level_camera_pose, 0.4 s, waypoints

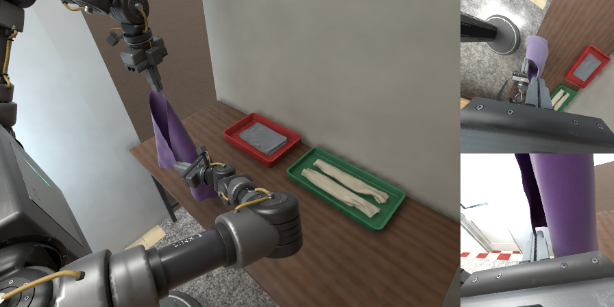R -240 609 599, -83 21 52, 54 1 84, 2. L -242 323 644, 2 100 5, 53 -5 85, 2. Base. Camera 1755, -6 68 73, 100 9 0
R440652400417521552554501584002 L440581411502600505553495585002 B500500500

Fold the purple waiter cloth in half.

R440652400417521552554501584000 L440581411502600505553495585000 B406500501
